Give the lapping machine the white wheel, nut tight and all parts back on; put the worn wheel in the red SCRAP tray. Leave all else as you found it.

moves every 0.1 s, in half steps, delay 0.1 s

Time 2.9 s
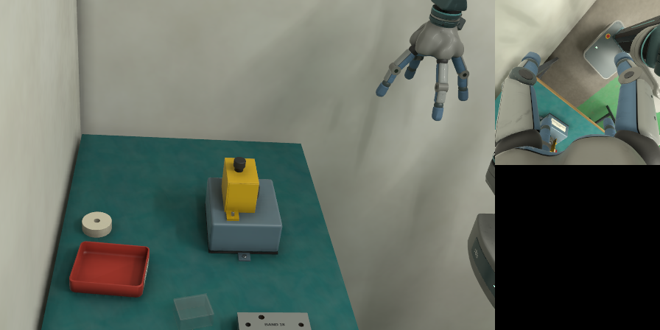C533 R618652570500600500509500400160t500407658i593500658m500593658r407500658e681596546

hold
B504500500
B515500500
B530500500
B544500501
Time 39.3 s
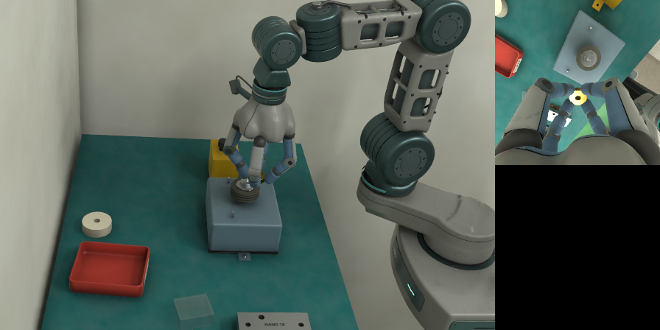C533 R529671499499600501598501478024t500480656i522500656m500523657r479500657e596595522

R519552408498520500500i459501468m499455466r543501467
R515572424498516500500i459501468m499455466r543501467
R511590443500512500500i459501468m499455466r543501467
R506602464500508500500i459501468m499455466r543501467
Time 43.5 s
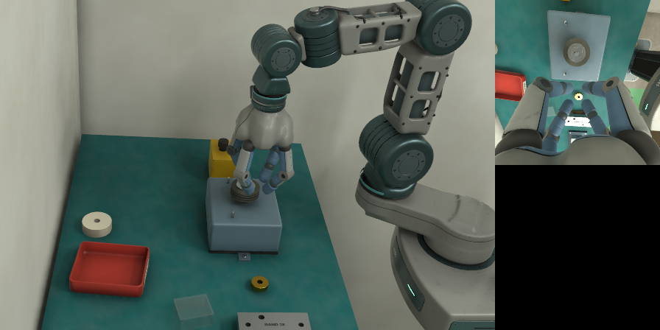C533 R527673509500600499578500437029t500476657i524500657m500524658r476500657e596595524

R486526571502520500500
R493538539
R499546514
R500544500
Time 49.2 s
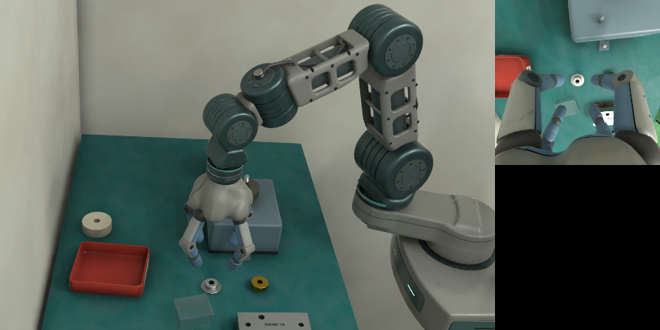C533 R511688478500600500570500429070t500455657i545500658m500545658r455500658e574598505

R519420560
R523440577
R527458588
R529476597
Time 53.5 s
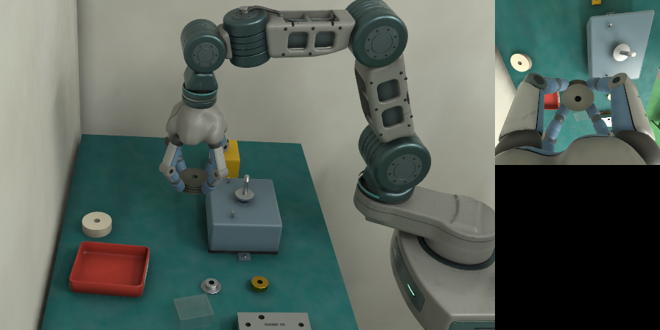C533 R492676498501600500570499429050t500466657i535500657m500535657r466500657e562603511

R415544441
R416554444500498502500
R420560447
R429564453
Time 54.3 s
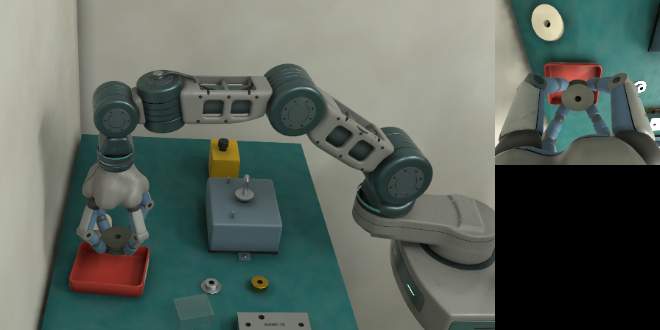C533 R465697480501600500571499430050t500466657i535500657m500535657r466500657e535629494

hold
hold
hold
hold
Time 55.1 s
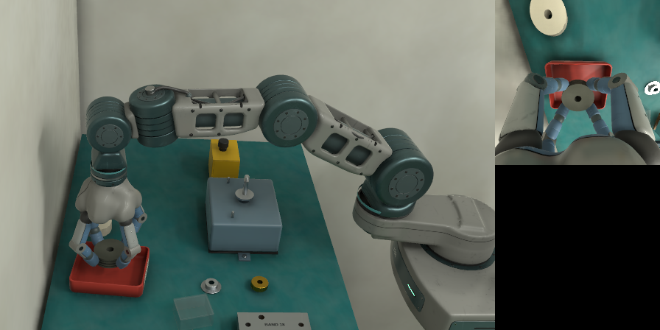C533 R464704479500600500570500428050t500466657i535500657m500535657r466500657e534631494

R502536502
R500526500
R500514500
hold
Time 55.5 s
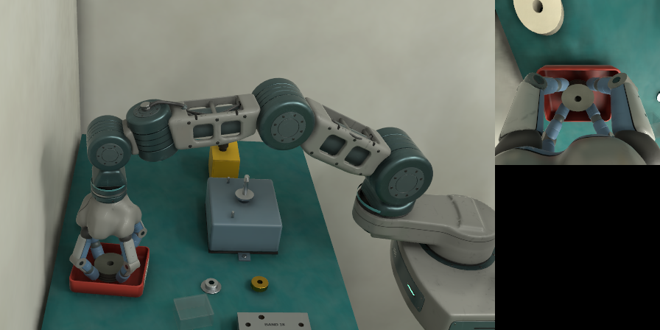C533 R464711479500600500569500428050t500466657i535500657m500535657r466500657e533633494

hold
hold
Rt500514495i477501490m500476490r522501491
Rt500505499i492500498m500492498r508500498
Rt500499500i501500500m500501500r499500500
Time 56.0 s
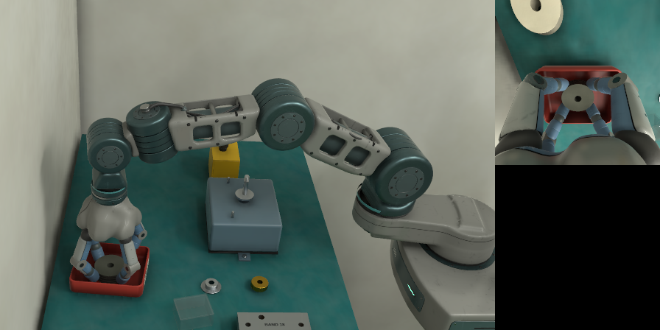C533 R464711480500600500569500428051t500465657i535500657m500536657r465500657e533632494

Rt500497500i503500500m500503500r497500500
Rt500495500i505500500m500505500r495500500
R500496498t500490500i509500500m500509500r490500500
R500478500t500492500r492500500
R500456500i505500500m500505500
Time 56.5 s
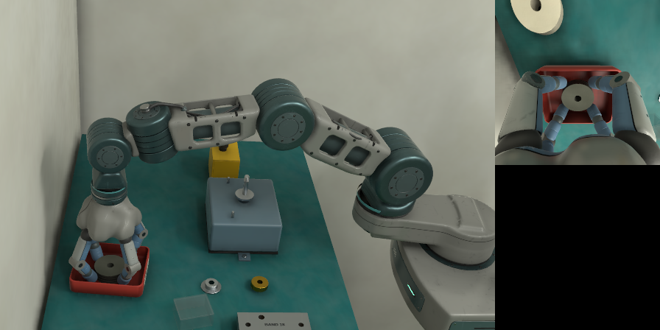C533 R464710479500600500569500428067t500457657i543500658m500543658r458500658e533632494

R499430504
R496414509
R488414532500498502500
R481428557501494506500
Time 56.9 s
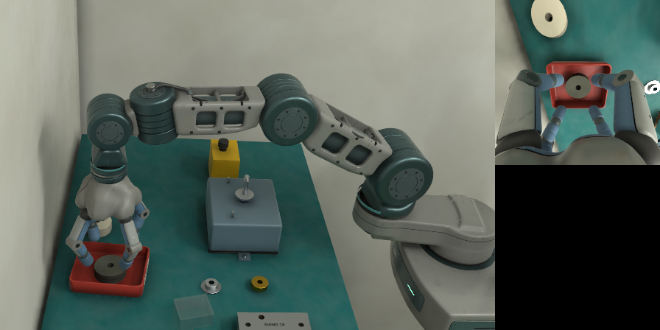C533 R463695481500600500570500428073t500454657i546500658m500546658r454500657e534630495

R473456580500492508500
R471484590500490510500
R468510595502490511500
R469526591502490511500
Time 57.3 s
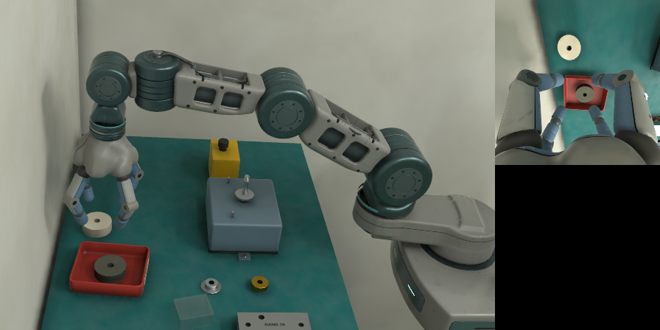C533 R457688497493600500574505433073t500454657i546500658m500546658r454500657e533630504

R476550570503492507500
R482566551502494502500
R489560528
R495544511500500498500
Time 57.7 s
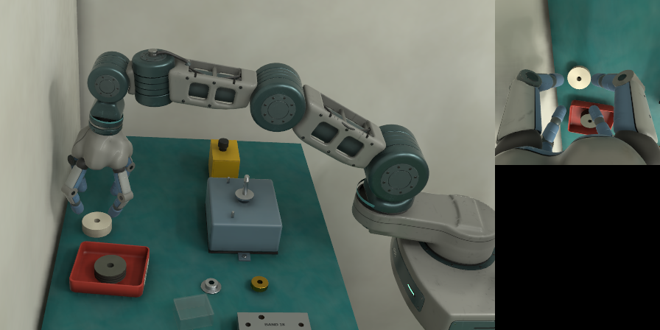C533 R453698511490599500577508437073t500454657i546500658m500546658r454500657e531634511

R500524500
hold
hold
hold
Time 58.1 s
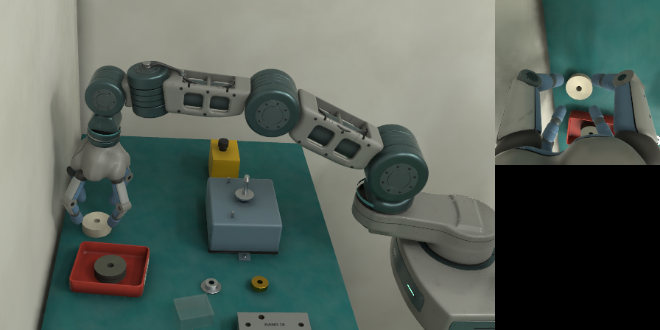C533 R452703512491600501577507437073t500454657i546500658m500546658r454500657e530636510

hold
R500520500t500504500i494500500m500494500r505500500
R500538502500500498500
R500544502t500504500r505500500
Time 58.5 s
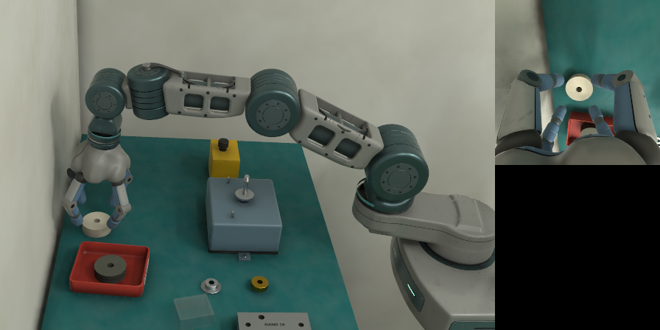C533 R452706512491600501577507437066t500457657i542500658m500542658r457500657e530637510

R498538502498500498500t500504500i494500500m500494500r505500500
R502522500t500504500i494500500m500494500r505500500
Rt500504500i494500500m500494500r505500500
Rt500504500i494500500m500494500r505500500
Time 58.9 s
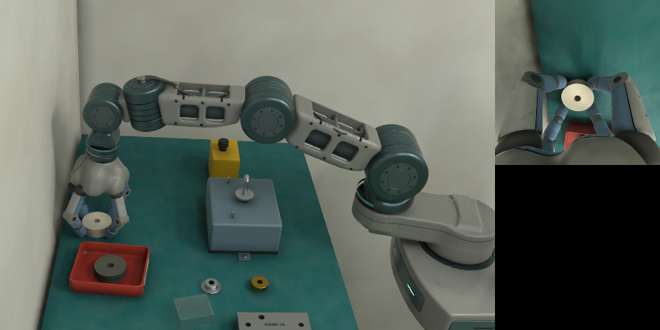C533 R452712512492600500577506437056t500462657i536500658m500536658r463500657e529639511

Rt500504500i500500499m500500499r501500500
Rt500499500i497500499m500497499
Rt500506498i486500495m500486495r513500496
Rt500514495i474500490m500474490r525500490
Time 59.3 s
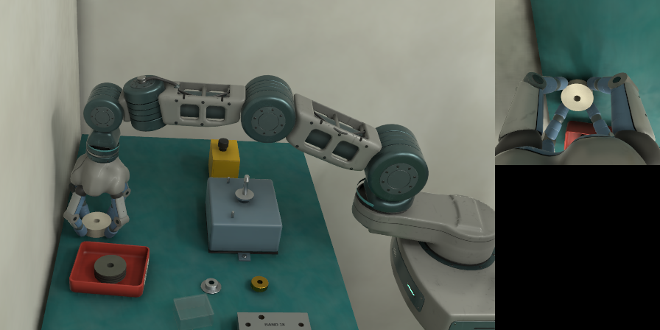C533 R452712512492600500577506437053t500463657i535500658m500535658r464500658e529639511

Rt500520492i468500485m500468485r532500485
R500490500r531500486
R500476500r530500486
R500452500502500502500
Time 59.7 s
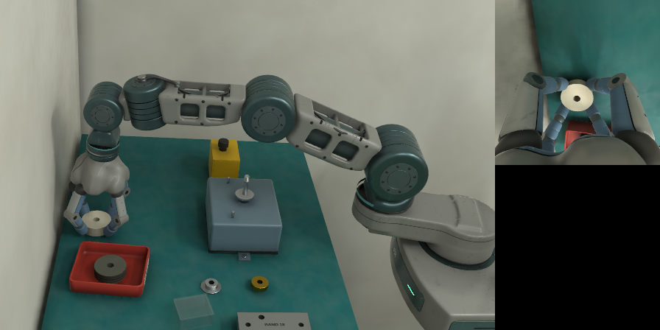C533 R452709512492600500577506437050t500465656i534500657m500534657r465500657e529639511

R500432500501500504500
R504412499501500506500
R510402500501500506500
R526400504500500500500
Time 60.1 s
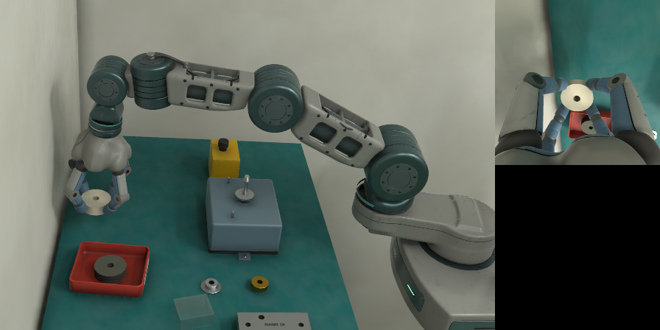C533 R453692512488599501577510437050t500465656i534500657m500534657r465500657e533631510

R544406506499502496500
R564422508499504494500
R584438511500504492500
R598458512499504494500e587416522
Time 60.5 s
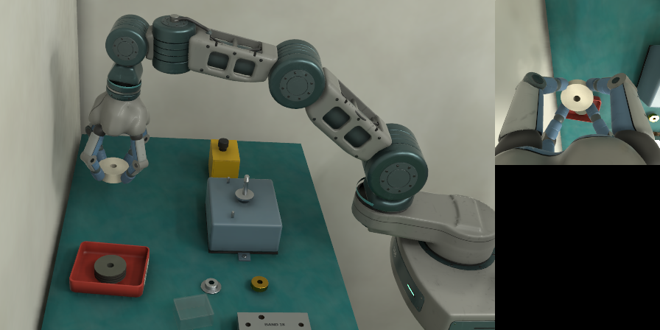C533 R465675514491600501576507435050t500465656i534500657m500534657r465500657e543617512

R604476512500504498500e601422525
R608490514500504498500e605432524
R610496513500504498500e600444519
R608500512498504498500e601454517
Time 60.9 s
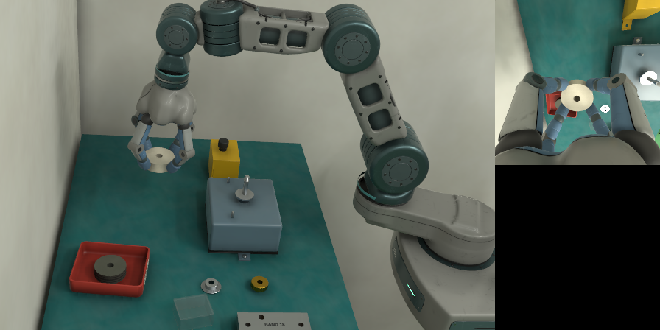C533 R487672516492600501574507433050t500465656i534500657m500534657r465500657e565602517

R608500512498506498500
R608500514500506498500
R606502512500504498500
R600502513498504498500
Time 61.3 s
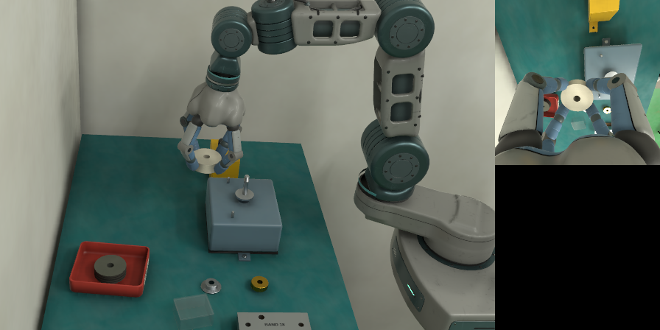C533 R510672519491600502571507430050t500465656i534500657m500534657r465500657e587596520

R588506510498504498500
R562512508
R538518505
R516514502
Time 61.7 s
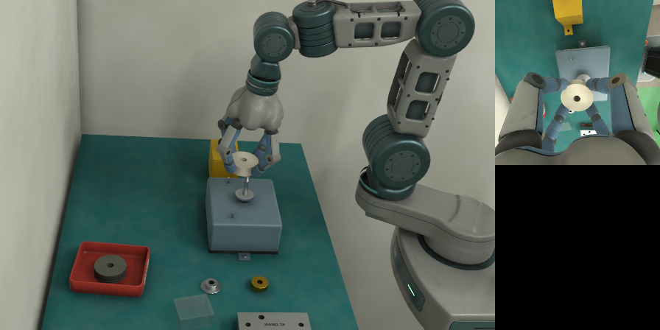C533 R524675521492600501570507429050t500465656i534500657m500534657r465500657e600595522

hold
hold
hold
R502510500
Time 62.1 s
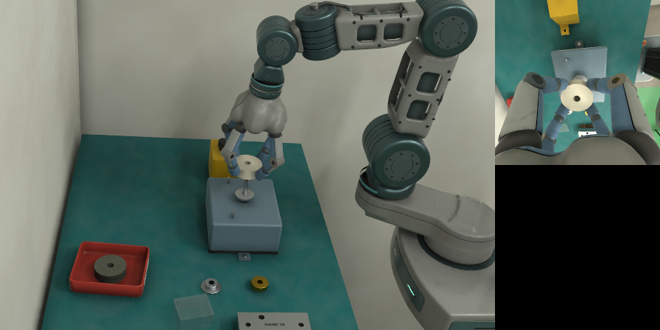C533 R524675521492600501570506429050t500465656i534500657m500534657r465500657e600595522

R504520501
R502526500
R500528500
R500538500
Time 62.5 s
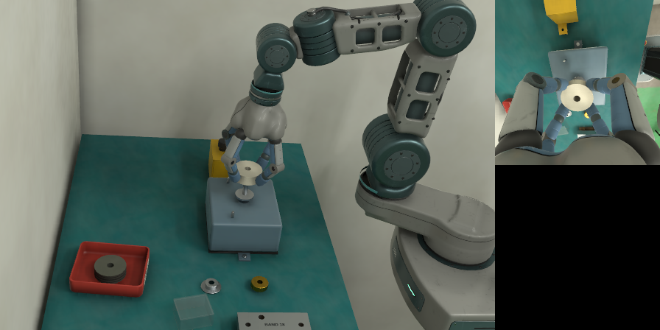C533 R525680521493600501570506429050t500465656i534500657m500534657r465500657e599595522

R500544500
R500540500
R500530500
R500516500
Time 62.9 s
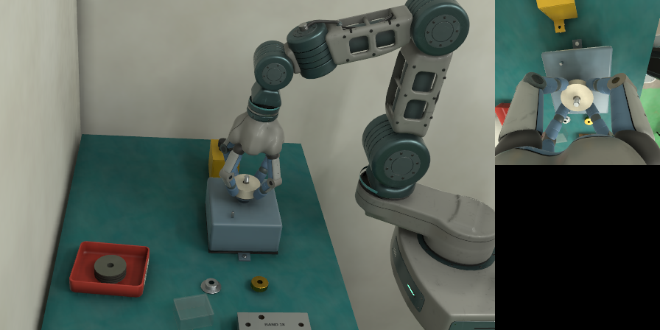C533 R525689521493600501570506429050t500465656i534500657m500534657r465500657e596595522

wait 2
Rt500513495i476501490m500476490r523501490
Rt500505499i492500498m500492498r508500498
Rt500499500i501500500m500501500r499500500
Rt500497500i503500500m500503500r497500500
Rt500495500i505500500m500505500r495500500
R500498500
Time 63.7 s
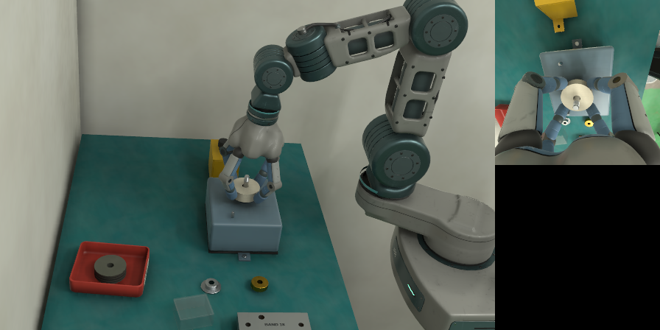C533 R525689521492600501570506429057t500461656i537500658m500537658r462500657e596595522

R500486500t500498500i505500500m500505500r497500500
R500470500r498500500
R500456500t500499501
R500450500r499500500
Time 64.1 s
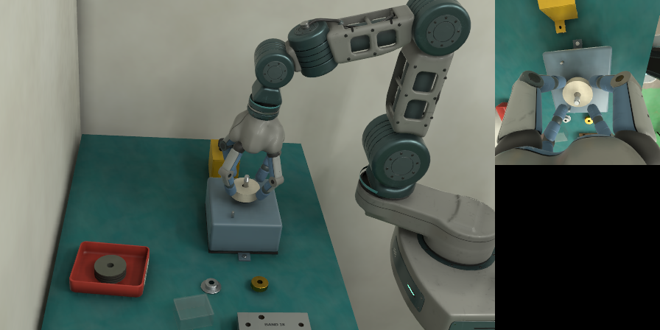C533 R525684521492600501570506429064t500459657i542500658m500542658r459500657e598595522

R500458500r499500500
R500470500t500499500
R500484500
hold
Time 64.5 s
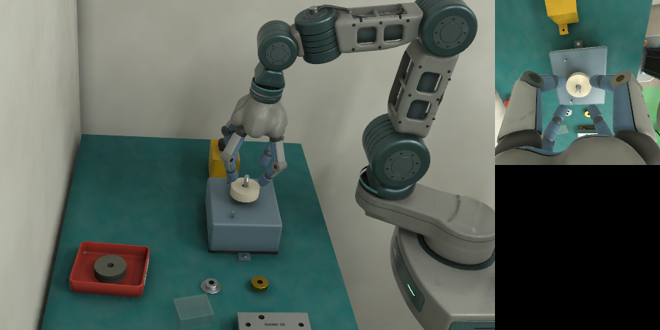C533 R525677521492600501570506429065t500458657i542500658m500542658r458500657e600595522

hold
hold
R492500480500496498500t500512500i488500500m500487500r512500500
R486498456500492498500
R477498429501486496500t500512500i487500500m500487500r512500500
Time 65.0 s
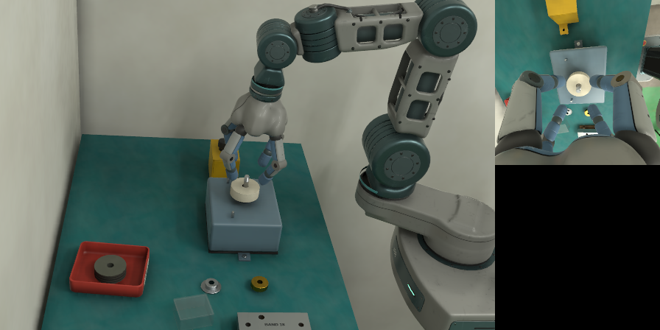C533 R524677518493600501571506430055t500463658i537500658m500537658r463500658e598595521

R473496414501482496500t500502500i498500499m500497499r502500500
R469498405501480496500t500506498i490500497m500490497r509500497
R469500403499480496500t500505500i495500500m500495500r505500500
R469510403499480496500t500504500i496500500
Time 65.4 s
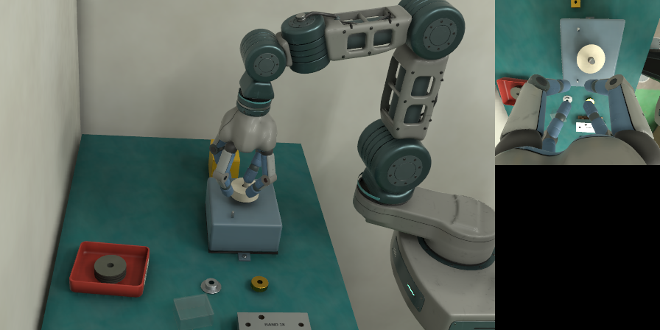C533 R518676500496600501580504440035t500472657i527500656m500526656r472500656e588595514

R470522407499480496500t500502501i499500501m500500501r502500501
R472544416499482496500t500506498i490500496m500489496r510500496
R477562429498484498500t500499500i500500501m500499500r501500500
R484578451498490500500t500500501i501500501m500502501
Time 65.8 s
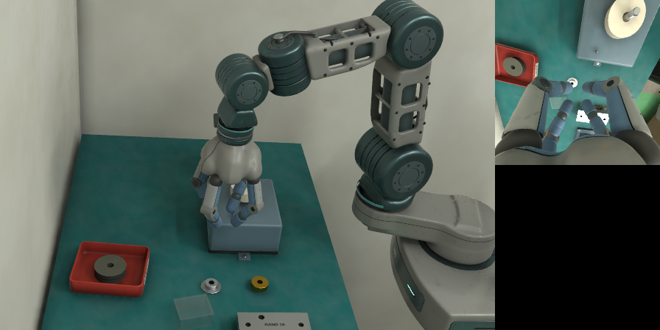C533 R512683481500600501587501451024t500477656i521500656m500520656r479500656e576597504

R492582472500494500500
R496568489
R498548498
R502524502
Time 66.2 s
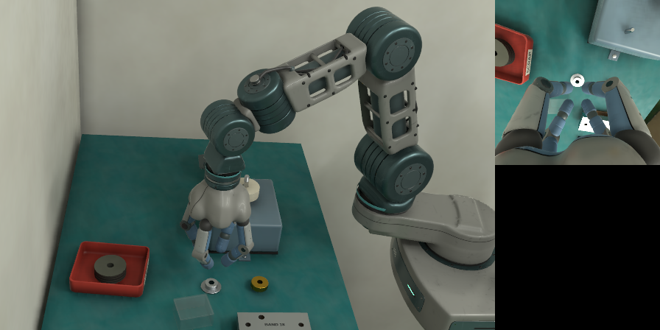C533 R511698476501600501589500455030t500476658i524500657m500524658r476500657e569600500

hold
hold
hold
R500500500
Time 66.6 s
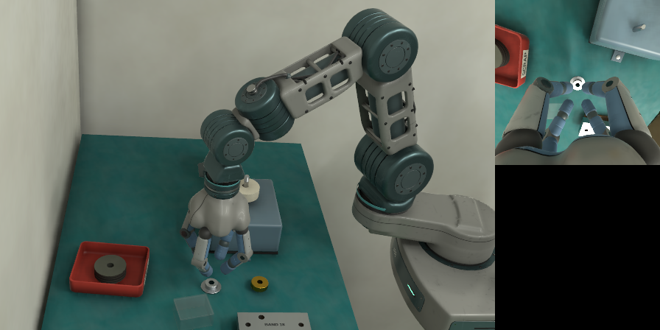C533 R511700476500600501589500455030t500476658i524500657m500524658r476500657e569600500

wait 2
R500516500
R500534500
R500546502
R500548502
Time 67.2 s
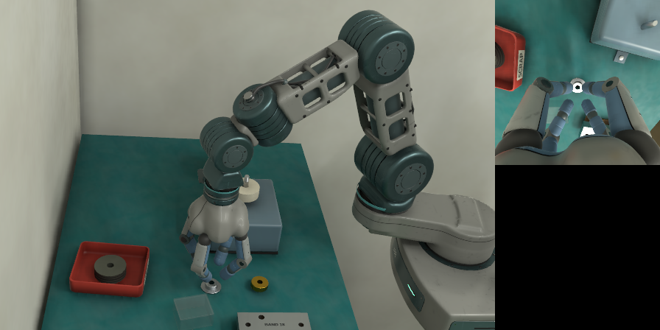C533 R511706476500600501589500455030t500476658i524500657m500524658r476500657e566601499

R500542502
R500532500
R500518500
hold
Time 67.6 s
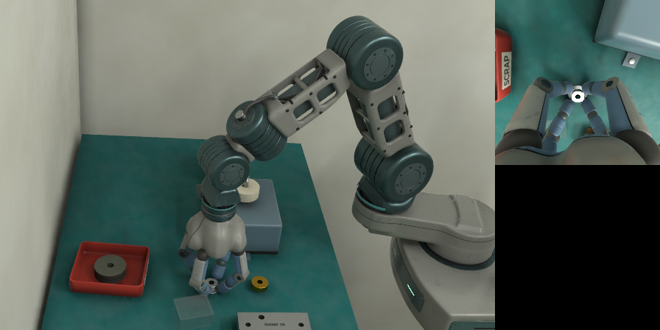C533 R511712476500600501589500455029t500476658i524500657m500524658r476500657e563603498

hold
Rt500506500i495500500m500495500r504500500
hold
Rt500506500i495500500m500494500r504500500
Rt500506499i495500500m500494499r504500500
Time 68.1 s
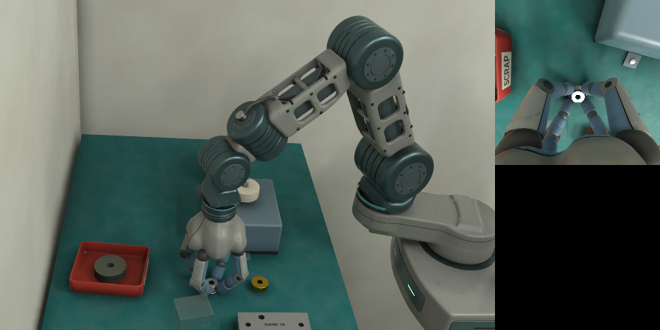C533 R511712476500600500589500455023t500480658i521500658m500522658r479500657e563603498

Rt500502499i499500499m500494499r504500500
Ri500500499m500498499r502500500
Rt500507496i490500495m500490495r508500496
R500502500t500513494i481500491m500482491r516500492
R500494500t500517492i475500487m500476487r522500488
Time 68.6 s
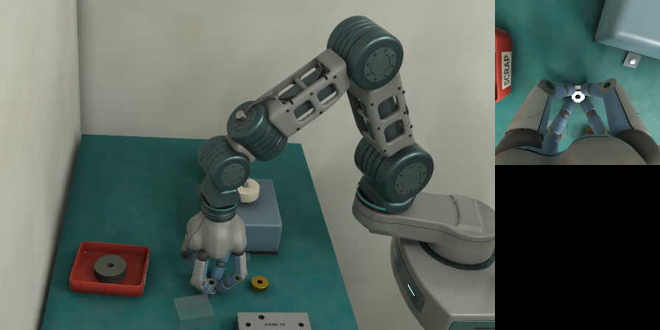C533 R511712476500600500589500455019t500482657i519500657m500520657r482500657e563603498

R500482500i477500488r521500488
R500456500
R500434500
R500416502
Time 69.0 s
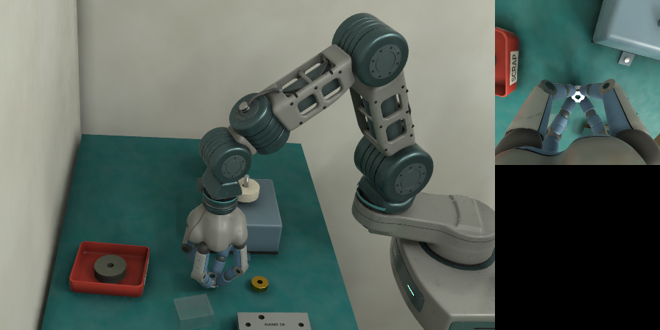C533 R511704476500600500589501455017t500483657i518500657m500519657r482500657e567601500

R503404507
R506400520500504500500
R510406535500508500500
R518420557498512498500
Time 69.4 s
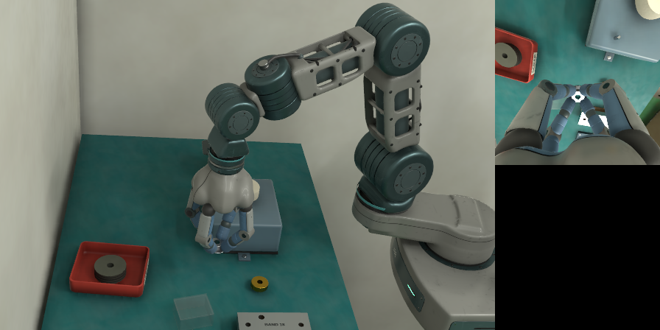C533 R512684480499600500588501452017t500483657i518500657m500519657r482500657e576597505

R522434575500514498500
R527454588500518498500
R530472593500520498500
R531486597500522498500
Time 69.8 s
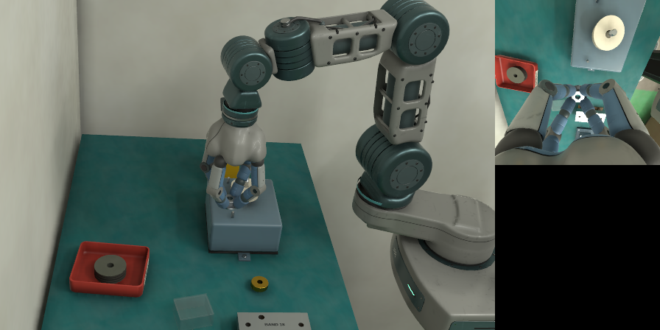C533 R517674497500600500581500442017t500483657i518500657m500519657r482500657e586595513

R531494599500522500500
R528502593500520500500
R524506582500516500500
R518512557500512498500
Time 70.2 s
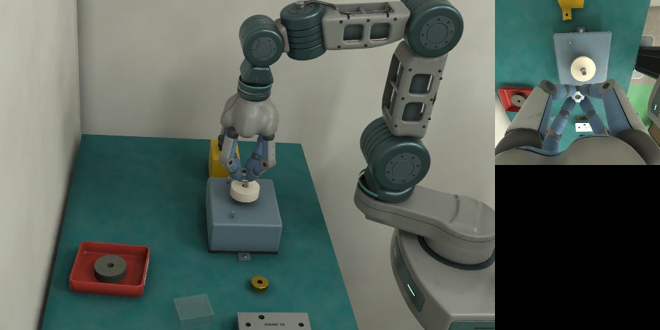C533 R523674516500600499572500431017t500483657i518500657m500519657r482500657e594595520

R513516534502508498500
R505514513
hold
hold
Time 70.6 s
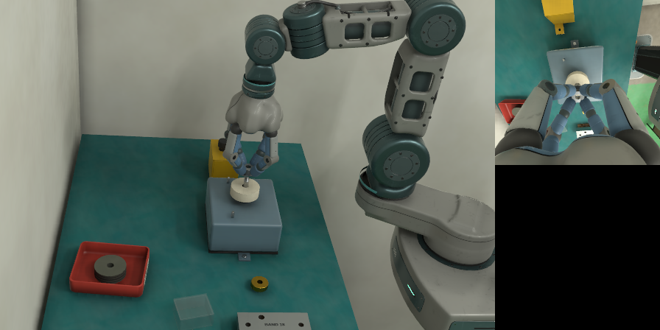C533 R524676521500600500570500428017t500483657i518500657m500519657r482500657e595595522

R500498500
hold
R500506500
R500516502
R500524502
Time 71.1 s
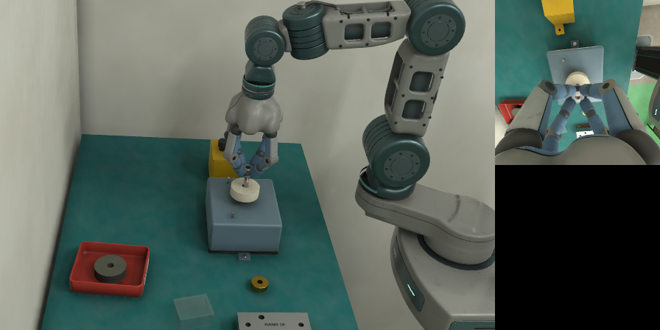C533 R524677521500600500570500428017t500483657i518500657m500519657r482500657e594595522

R500528500
R500530500
R500528500
R500522500
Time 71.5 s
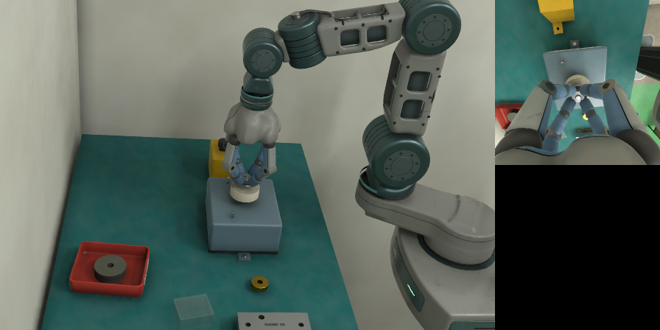C533 R524684521500600500570500428017t500483657i518500657m500519657r482500657e592595522

Rt500515492r522500487
hold
hold
Rt500508497i489500495m500488495r511500495
Rt500500501i499500500m500499500r499500500
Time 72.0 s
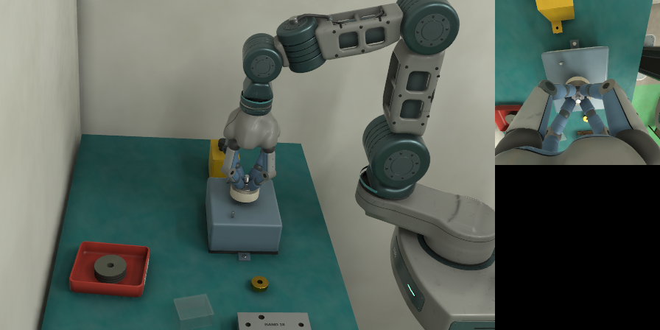C533 R524685521500600500570500428018t500483657i519500657m500519657r482500657e592595522

Rt500498500i502500500m500502500r498500500
Rt500496500i504500500m500504500r496500500
Rt500488499i510500499m500510499r490500500
R500498500t500481499i517500499m500517499r484500500
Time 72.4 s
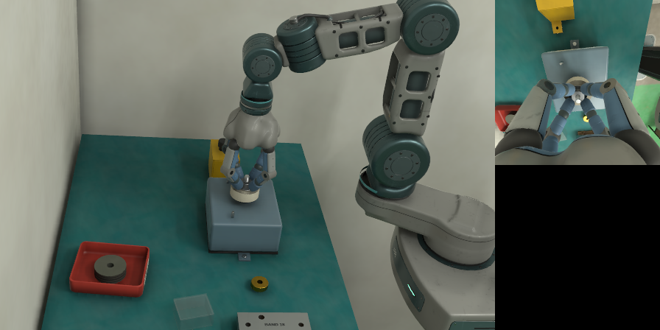C533 R524685521500600500570500428027t500478658i523500657m500524657r477500657e592595522

R500478500t500485499i512500500m500516499r488500500
R501456496500498500500t500494500m500507500
R504446481500490500500m500500501
R509450461500482500500
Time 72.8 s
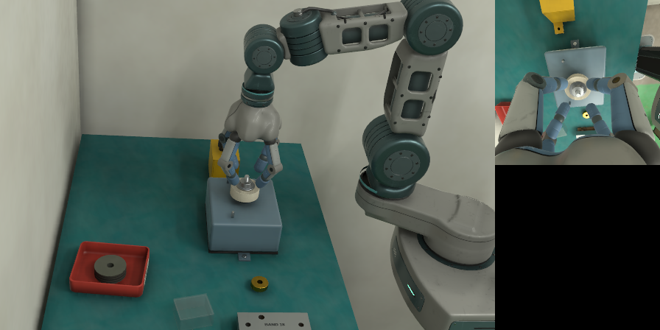C533 R525677520500600500572500430053t500464657i535500657m500536657r466500657e595595521

R511466443500472500500
R512486431500466500500m500499500
R513500425498464500500
R515504424498464500500
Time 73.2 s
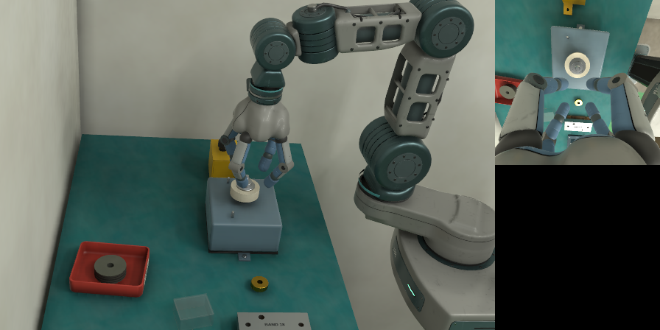C533 R527673506500600500586501448051t500465657i535500657m500535658r465500657e597595519

R515508425500464500500
R515516425500464498500
R515528425500464498500
R515540427498464500500
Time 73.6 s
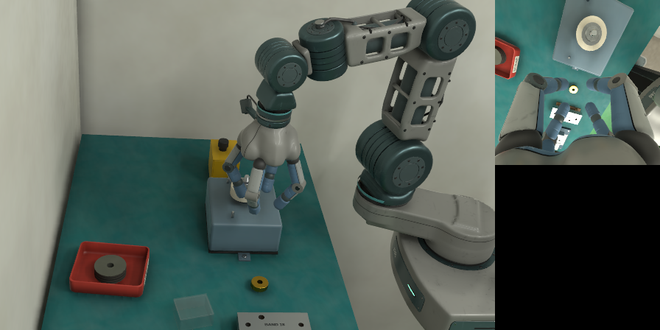C533 R531677490500600501596500473051t500465657i535500657m500535658r465500657e596595516

R513560433498468500500
R511580445498472500500
R507590463500482500500
R504588481500490502500
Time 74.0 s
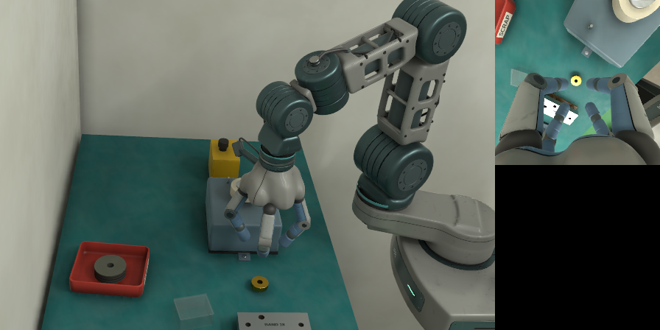C533 R533692478501600501600499492051t500465657i535500657m500535658r465500657e589595510

R501570494
R500550500
R500524502
R502508502
